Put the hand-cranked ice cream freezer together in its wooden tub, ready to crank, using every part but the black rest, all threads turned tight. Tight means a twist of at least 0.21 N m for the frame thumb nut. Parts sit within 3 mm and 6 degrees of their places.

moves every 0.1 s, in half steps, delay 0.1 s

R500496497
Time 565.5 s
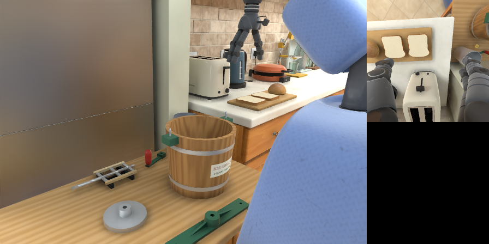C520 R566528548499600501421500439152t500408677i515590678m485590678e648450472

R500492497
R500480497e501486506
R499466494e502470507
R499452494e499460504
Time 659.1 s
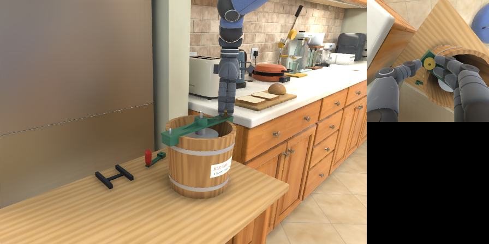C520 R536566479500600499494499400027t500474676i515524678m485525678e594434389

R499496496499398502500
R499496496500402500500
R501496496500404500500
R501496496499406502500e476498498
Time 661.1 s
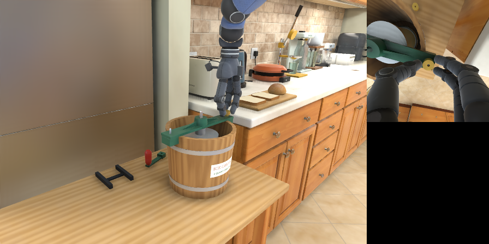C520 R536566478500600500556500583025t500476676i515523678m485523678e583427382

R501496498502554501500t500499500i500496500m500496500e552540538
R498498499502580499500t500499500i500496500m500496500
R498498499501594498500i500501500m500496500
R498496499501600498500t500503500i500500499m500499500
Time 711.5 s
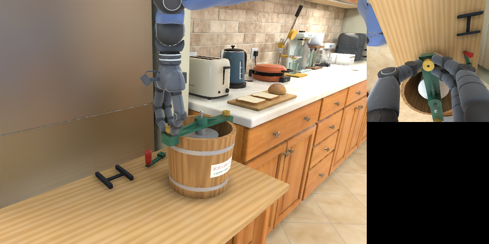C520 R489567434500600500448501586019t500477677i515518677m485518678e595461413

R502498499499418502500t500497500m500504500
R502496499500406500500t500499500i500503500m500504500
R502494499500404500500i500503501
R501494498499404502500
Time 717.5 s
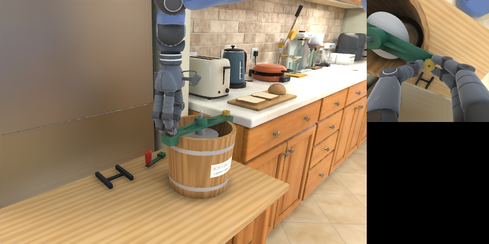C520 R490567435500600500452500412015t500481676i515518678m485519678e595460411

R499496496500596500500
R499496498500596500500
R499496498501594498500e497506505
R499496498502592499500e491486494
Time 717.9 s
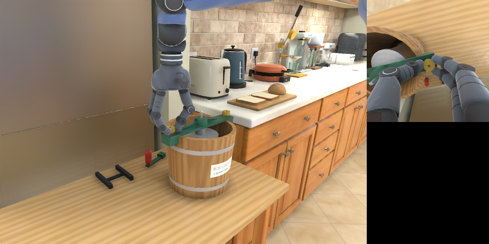C520 R490567435500600500406500466015t500480676i515517678m485518678e596465414

R499496498502590499500
R499496498502590501500
R499498498500594500500
R499496498500594500500e497504503
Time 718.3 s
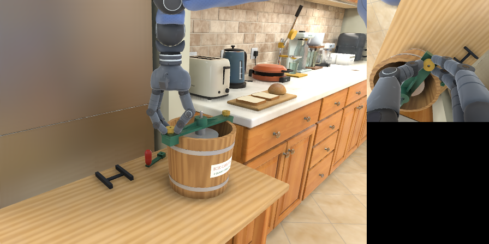C520 R490567434500600500406500533015t500480677i515517677m485518678e596464414

R499496498502590501500
R499496498502576501500
R500496500500544500500
hold
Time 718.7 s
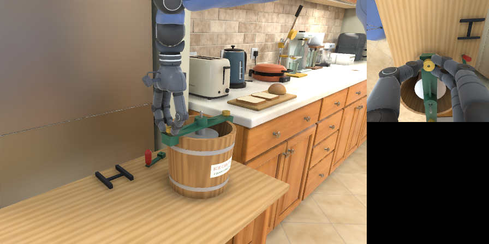C520 R489567434500600500446500584015t500480677i515516677m485518678e596466415

hold
Rt500510497i500496499m500492498e498490493
R501494498502496501500t500504499i500498499m500497499e495478486
R501494498502488501500t500499500i500501500m500501500e494474484
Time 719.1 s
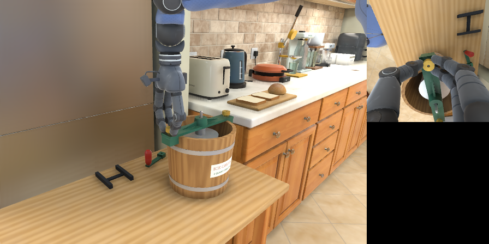C520 R489567434500600499451501587015t500479677i515516677m485517678e596465415

R501496498500474500500t500498500i500502500m500502500e497492495
R502496499499444502500t500497500i500503500m500503500
R502496501499418502500t500497500i500504500m500504500
R502494499500406500500t500496499i500505500m500505500
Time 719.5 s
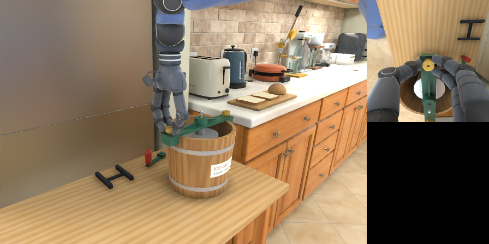C520 R489567434500600500433500574020t500477677i515518677m485519678e595462412

R502496499500404500500
R501496498500404500500t500499500i500503501
R502498499500404500500
R502496499499404502500t500501500
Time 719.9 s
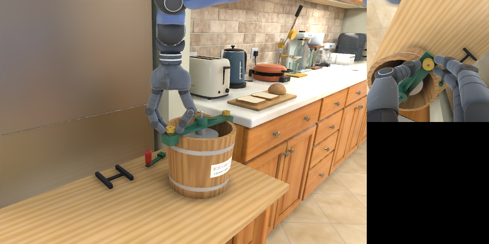C520 R489567435500600500401500512028t500473676i515523678m485524678e594457409

R502496501499404502500
R500496500500404500500
R501496498500404500500
R499496498500404500500
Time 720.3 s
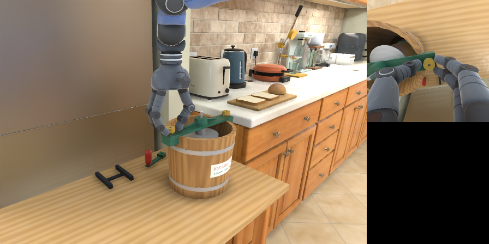C520 R490567435500600500418500443028t500474677i515524678m485524678e593451406

R501498498499404502500
R501498498499404502500e484474481
R501496498500402500500
R499496498500400500500
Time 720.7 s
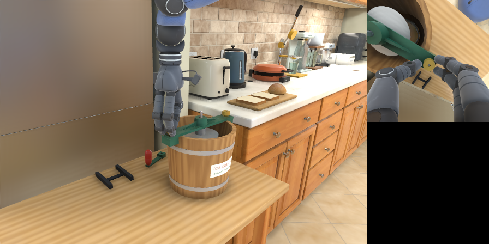C520 R489567435500600500477500403028t500474676i515524678m485524678e590445401

R499498498499400502500
R499496498499400502500
R501496496499398502500
R499496496499398502500
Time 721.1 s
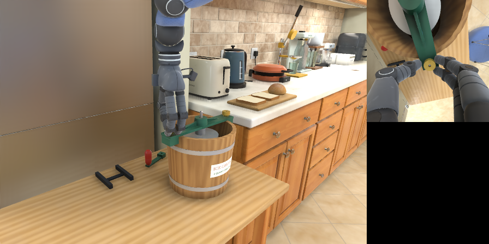C520 R489567436500600500550500413028t500474676i515524678m485524678e586439395

R499496496499400502500
R501496496500400500500e471472470
R502496494499400502500
R502496494499400502500
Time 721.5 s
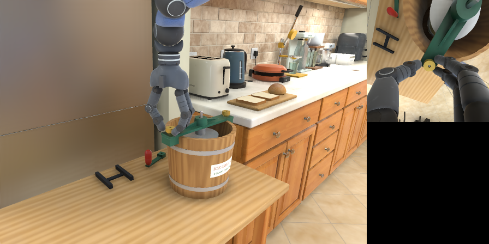C520 R488567435500600500596499472028t500474676i515524678m485524678e581432389

R501496496499400502500
R501496496499402502500
R503496497499404502500e483488487
R503496495500404500500e492498500
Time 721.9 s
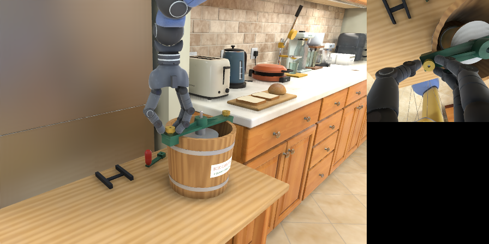C520 R488567435500600500589500545028t500474676i515524678m485524678e576427382

R503498497500404500500e498506508
R503498497499404502500e500506508
R503496497499406502500e500504506
R503496497500432500500e496506507
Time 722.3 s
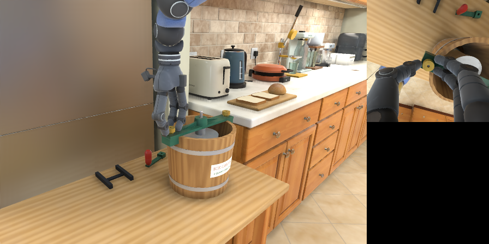C520 R489567434500600500537500593028t500474676i515524678m485524678e576426381

hold
R501496496500494500500
hold
Rt500501500i500497500m500498500
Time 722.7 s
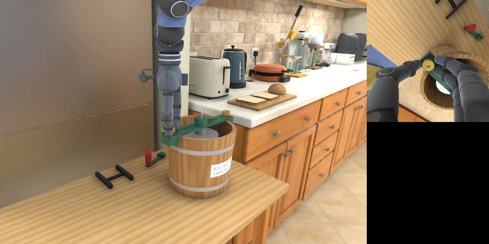C520 R489567434500600500506500600028t500474676i515524678m485524678e576426381

R502498499500502500500t500505500i500494500m500495500
R502498501500504500500m500495500e507516522
R502496501500512500500t500505500i500494500m500494500e519528536
R502496501500522500500t500499500i500494500m500494500e528538544
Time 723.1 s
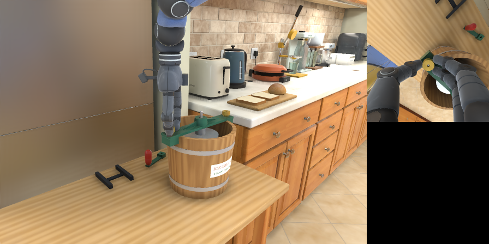C520 R489567434500600500508500600021t500477677i515520678m485521678e577427382

R500496500500540500500i500494500m500494500e533548554
R501498498502560501500i500499500m500494500
R501498498502574499500t500506498i500496498m500497498
R501496496501586498500t500516495i500491496m500491496
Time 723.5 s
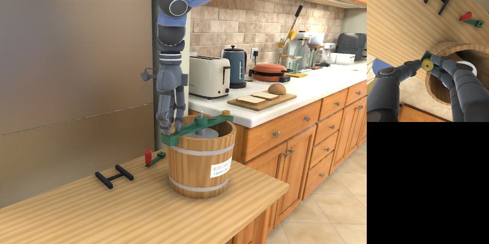C520 R489567435499600500537500593018t500475677i515515679m485516679e584434391

R499496496501594498500t500525490i500483493m500484493
R501496498500600500500t500526488i500481491m500481491
R502496499500600500500i500480491m500480491
R502496499501600498500
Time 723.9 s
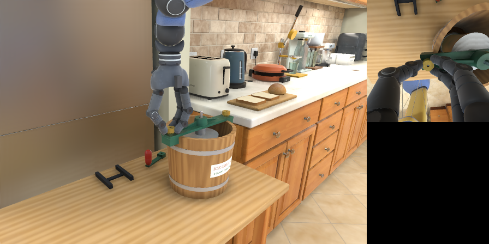C520 R489567435500600500588500548014t500479676i515514678m485515678e588440396

R501494498502600499500i500481492
R501494498502600499500t500525489
R502494499500600500500
R501494498500594500500
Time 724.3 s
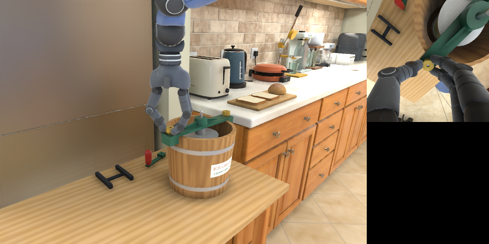C520 R489567435500600500597500475013t500479676i515514678m485515678e591446402

R502494499501588498500e502520517
R501494496502588499500
R501494496502592499500
R501494498500594500500
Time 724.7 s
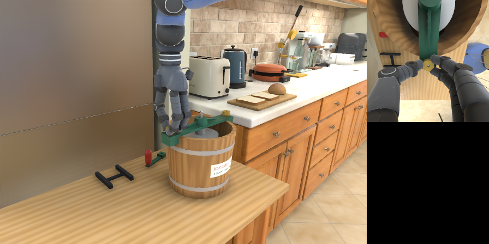C520 R489567435500600500551500414013t500479676i515514678m485515678e593453407

R501494498500594500500
R501494496502596501500
R501494496502596499500
R501494498501590498500e495506505
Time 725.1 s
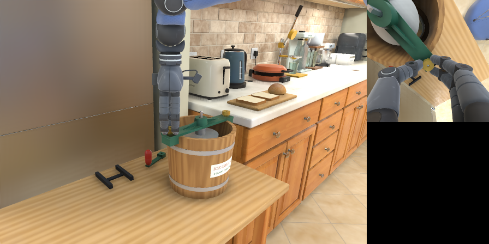C520 R489567435500600500491500400013t500479676i515514678m485515678e595457410

R501494498500576500500e490484489
R501494498500562500500e491478485
R501494498500558500500
R501494498502558501500t500520492i500484493m500483493e498506506
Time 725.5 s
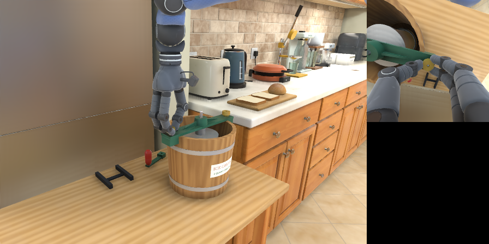C520 R489567435500600500437500422013t500479676i515514678m485515678e594455408

R501494498502556501500t500518493i500486494m500485494e496498499
R501494498500556500500t500520492i500483493m500483493e489482489
R501494498500558500500t500523490i500482492m500481492
R501494498502558499500t500525489i500481492m500480491
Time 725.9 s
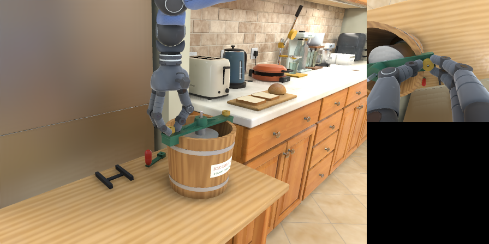C520 R489567435500600499410500456014t500478676i515514678m485515678e593453407

R501494498502556499500
R501494498500558500500
R501494498500558500500e495492495
R500494500500552500500e490480485
